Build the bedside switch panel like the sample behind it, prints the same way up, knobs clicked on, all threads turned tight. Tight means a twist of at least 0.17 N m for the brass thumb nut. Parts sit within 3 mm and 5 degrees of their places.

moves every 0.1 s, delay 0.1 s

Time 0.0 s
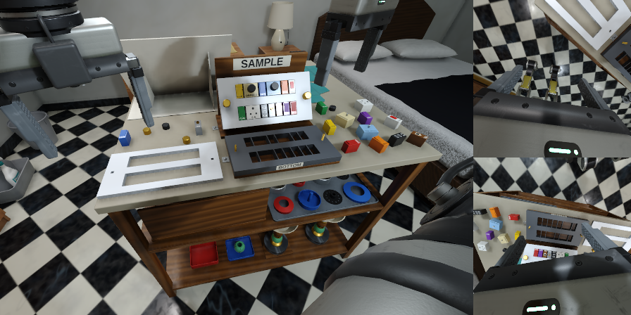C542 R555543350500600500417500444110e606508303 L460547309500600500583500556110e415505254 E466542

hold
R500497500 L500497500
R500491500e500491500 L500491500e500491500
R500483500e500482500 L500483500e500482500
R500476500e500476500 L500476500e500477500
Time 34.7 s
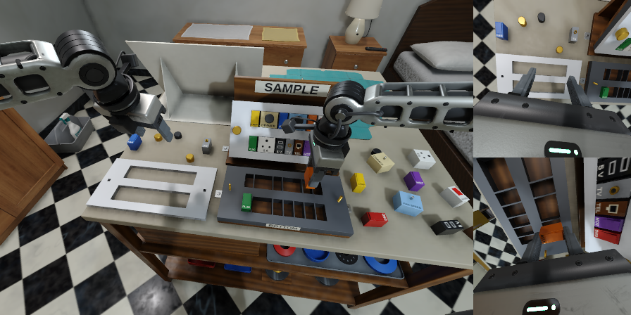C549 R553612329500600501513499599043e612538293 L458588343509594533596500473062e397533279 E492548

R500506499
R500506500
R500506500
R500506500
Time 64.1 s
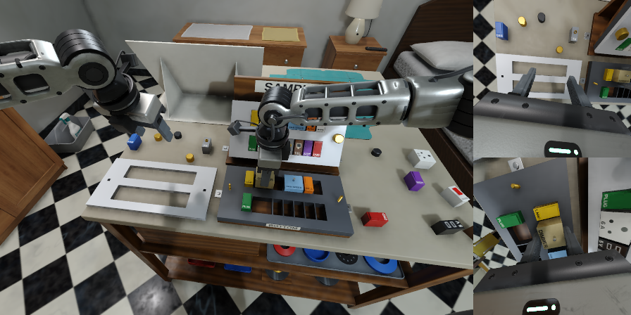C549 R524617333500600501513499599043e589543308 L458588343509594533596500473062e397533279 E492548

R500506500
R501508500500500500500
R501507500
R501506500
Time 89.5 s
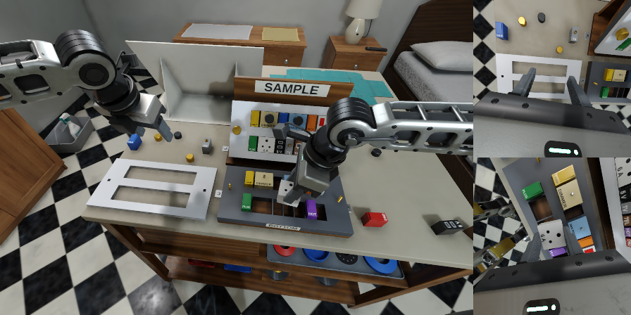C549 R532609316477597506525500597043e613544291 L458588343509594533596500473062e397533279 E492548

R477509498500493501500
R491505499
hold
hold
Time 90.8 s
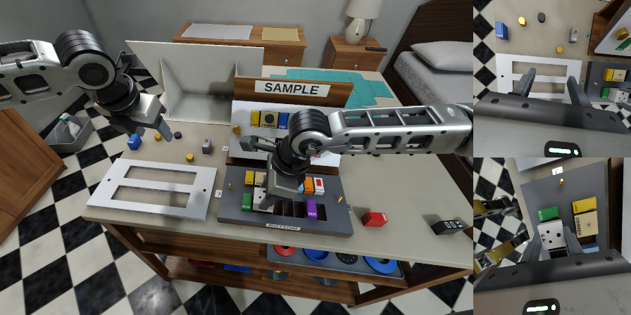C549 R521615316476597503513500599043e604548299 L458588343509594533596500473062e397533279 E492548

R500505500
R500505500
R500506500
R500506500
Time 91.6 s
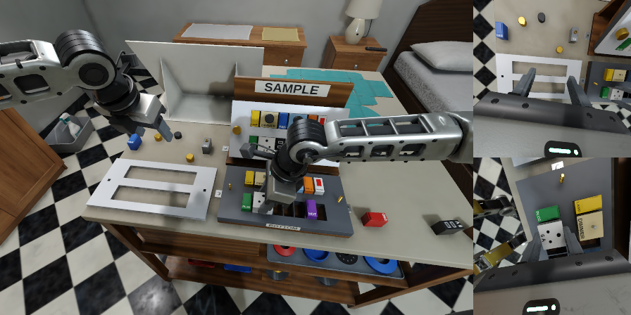C549 R521620316476597503513500599043e603550298 L458588343509594533596500473062e397533279 E492548

R501506500
R501506500
R501504500
hold
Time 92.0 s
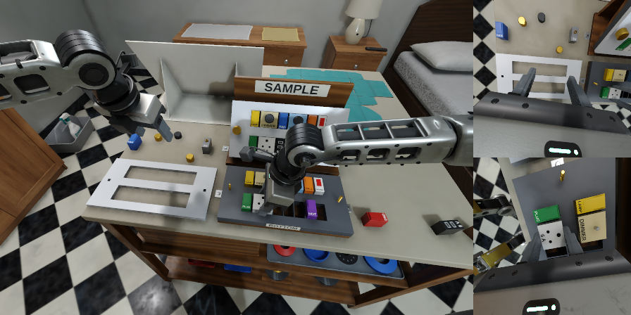C549 R521622316476597503513500599043e603551298 L458588343509594533596500473062e397533279 E492548

hold
R500500500500500500500
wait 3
R500500500500500500519
hold
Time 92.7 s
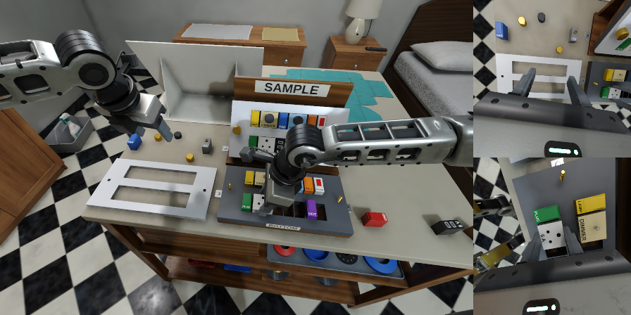C549 R521622316476597503513500599043e603551298 L458588343509594533596500473062e397533279 E492548

hold
hold
R500498500
R503489500
R509478499499501499500
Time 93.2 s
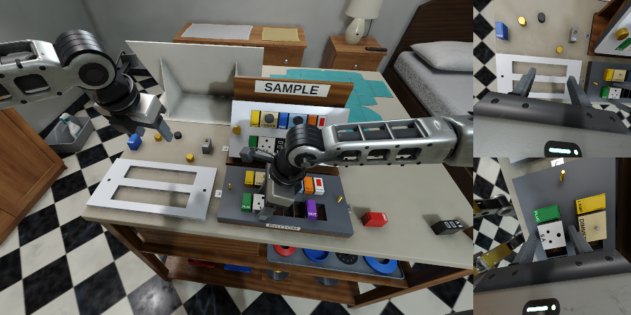C549 R521622316476597503513500599062e603551298 L458588343509594533596500473062e397533279 E492548

R525472498499502498500
R542473498500504497500
R554482498499505497500
R558492498499505496500
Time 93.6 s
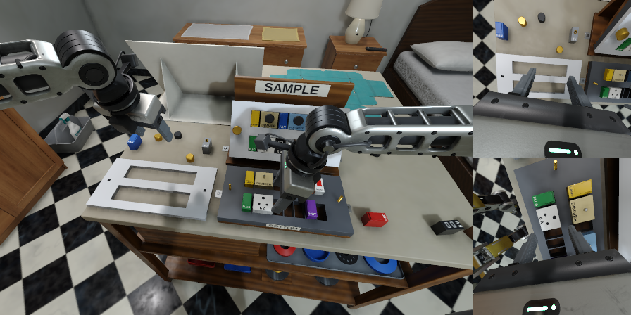C549 R531611315478598504516500599062e611545293 L458588343509594533596500473062e397533279 E492548

R558499503499505496500
R558501510499505496500
R556501518499505496500
R553500525499505496500
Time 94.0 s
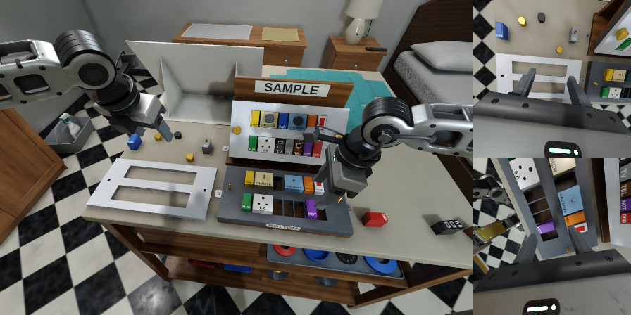C549 R556609316483599504524500597062e624540276 L458588343509594533596500473062e397533279 E492548

R549500531499505496500
R547500536499505496500e500496501
R545500539499505496500e496496509
R544500540499505496500
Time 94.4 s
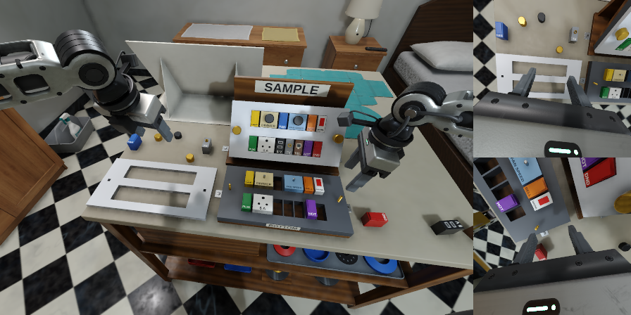C549 R577610329489599503531500595062e627538272 L458588343509594533596500473062e397533279 E492548

R543500540499505496500
R543500540499506496500
R544501540499506496500
R543502539499505496500
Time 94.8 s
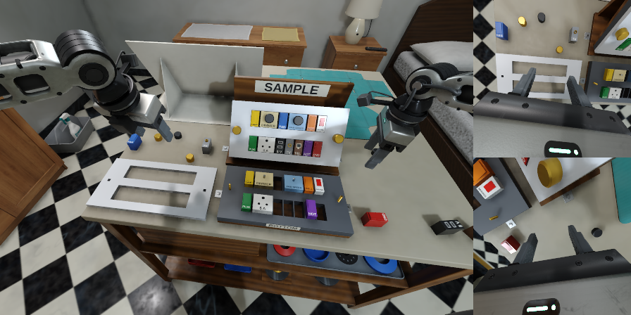C549 R596609345494600502538501592062e623539278 L458588343509594533596500473062e397533279 E492548

R540505537499505496500
R537508534499505497500
R529514527500503497500
R519520518500502498500
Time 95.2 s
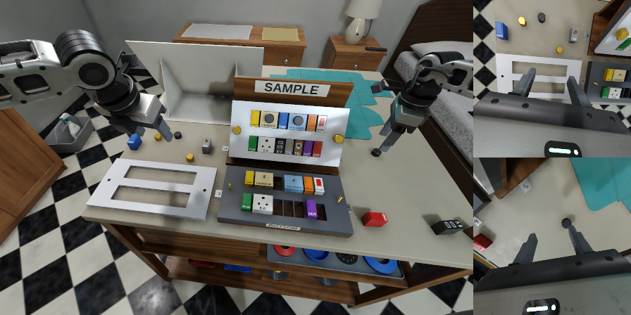C549 R613611361498600499545501589062e614541290 L458588343509594533596500473062e397533279 E492548

R509518509
R503509504
hold
hold
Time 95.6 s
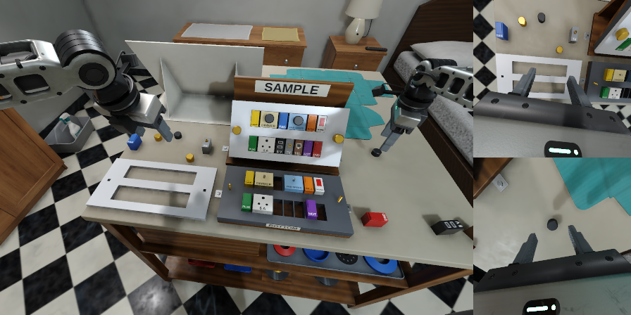C549 R619617365500600499547501588062e606545297 L458588343509594533596500473062e397533279 E492548

R500502500500500499484
R500508500
R500515500501499500500
R500520500
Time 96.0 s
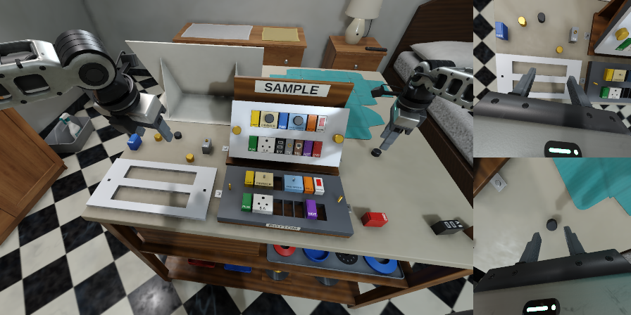C549 R619619366501600499547500588046e606546297 L458588343509594533596500473062e397533279 E492548

R500522500
R500520500
R500515500
R500508500
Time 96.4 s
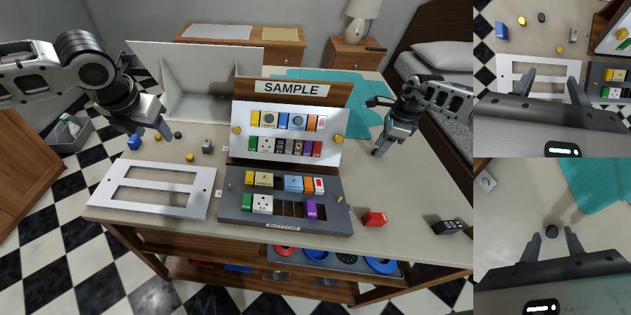C549 R619627366500600500546500589046e603551299 L458588343509594533596500473062e397533279 E492548

R500503500
hold
hold
R500500500500500500460
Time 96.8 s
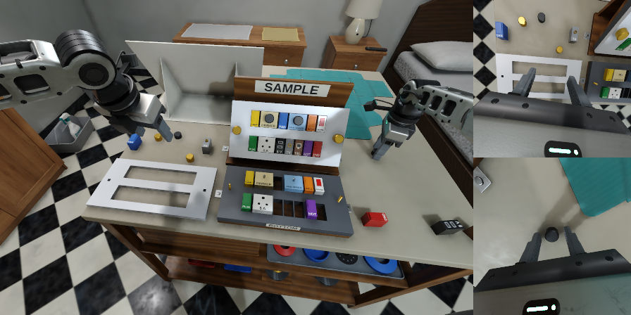C549 R619629366500600500546500589046e601552299 L458588343509594533596500473062e397533279 E492548

R500500500500500500460
R500500500500500500460
R500500500500500500490
R500497500500500500490
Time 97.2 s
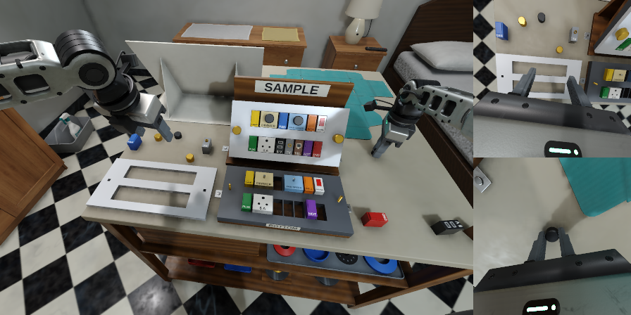C549 R619629366500600500546500589025e601552299 L458588343509594533596500473062e397533279 E492548

R499486499500500500490
R499473497
R495465489
R491462481
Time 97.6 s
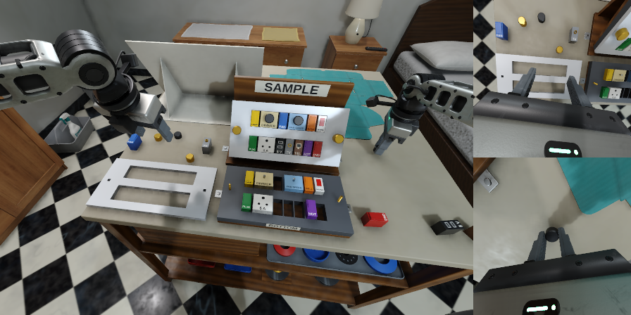C549 R618624365500600500546499589025e606548297 L458588343509594533596500473062e397533279 E492548

R485468471
R479480461
R472491455
R463497456
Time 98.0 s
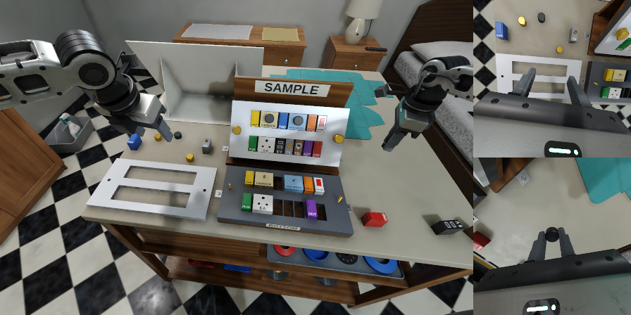C549 R613611354501600501546499589025e620540283 L458588343509594533596500473062e397533279 E492548

R455500462
R447501472e502497497
R442501481e494498511
R439500489
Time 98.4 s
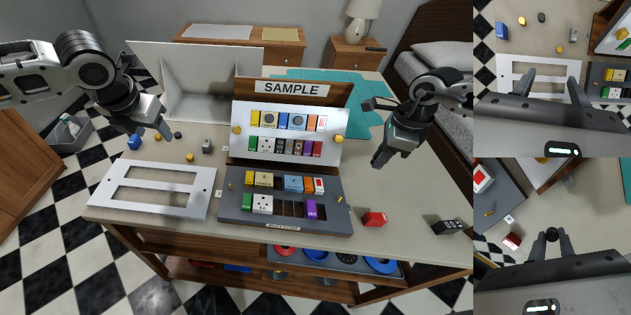C549 R595610338501600501546499589025e625538275 L458588343509594533596500473062e397533279 E492548

R439500493499501500500
R440501494
R439501494
R439502494500500501500
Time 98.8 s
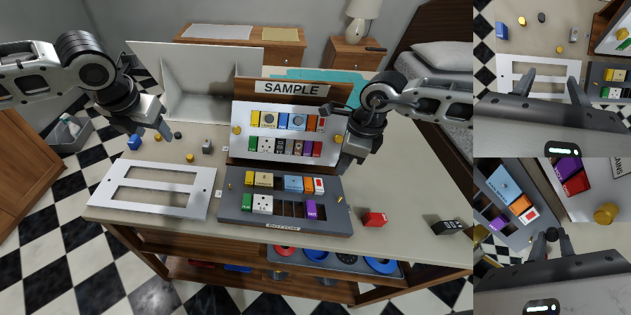C549 R569610334501600500547500588025e619540285 L458588343509594533596500473062e397533279 E492548

R445504495e472505528
R459509496
R474509498
R488506498
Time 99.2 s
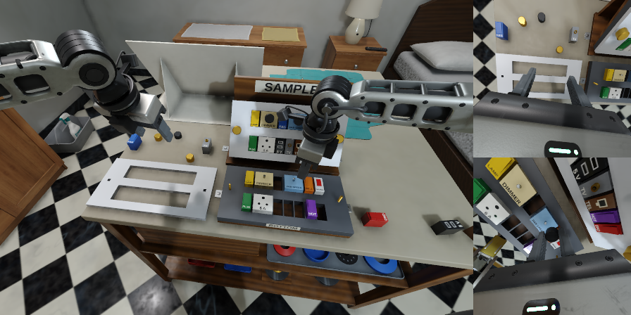C549 R547612332501600500547500588025e607542297 L458588343509594533596500473062e397533279 E492548

hold
hold
hold
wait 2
R501500501
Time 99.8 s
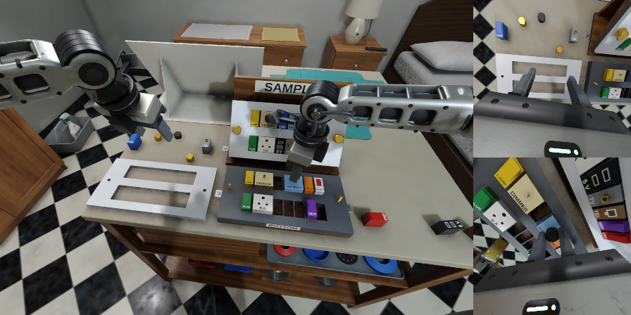C549 R543614332500600500547500588025e605543298 L458588343509594533596500473062e397533279 E492548

hold
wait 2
R500501500
R500503500
R499505500
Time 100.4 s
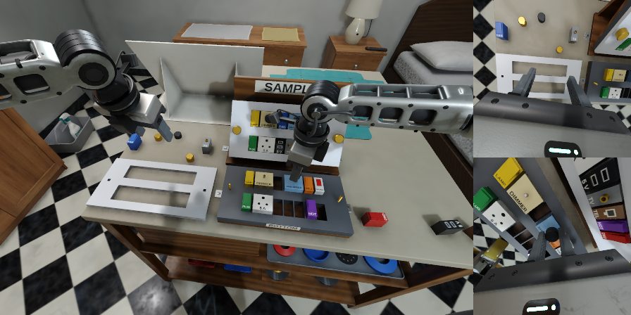C549 R544614332500600500547500588025e605543298 L458588343509594533596500473062e397533279 E492548

R499506500
R500506500
R500506500
R500506500
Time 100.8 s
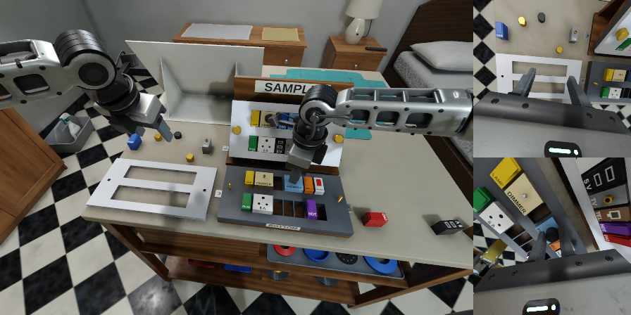C549 R544616332500600500547500588025e605545298 L458588343509594533596500473062e397533279 E492548

R500508500
R500500500
hold
hold
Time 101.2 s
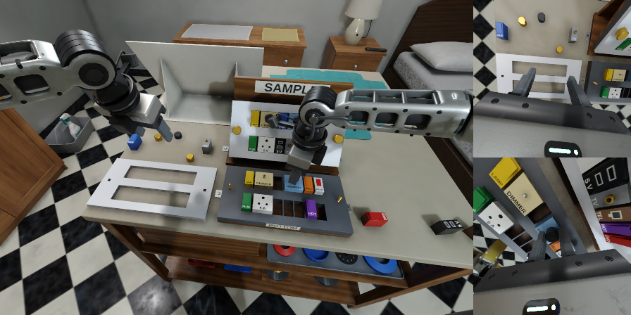C549 R543616332500600499547500588025e605545299 L458588343509594533596500473062e397533279 E492548

hold
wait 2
R500501500
R500503500
R500505500
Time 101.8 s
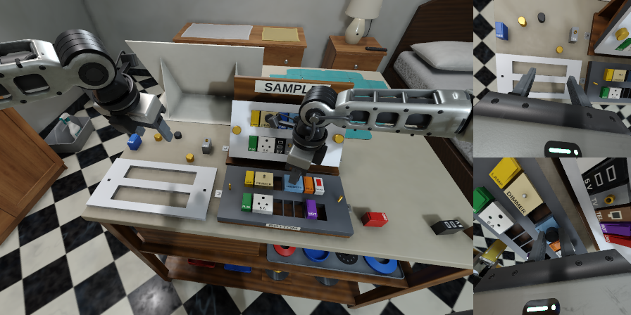C549 R543616332500600500547500588025e605545298 L458588343509594533596500473062e397533279 E492548

hold
hold
R500500500
R500496500
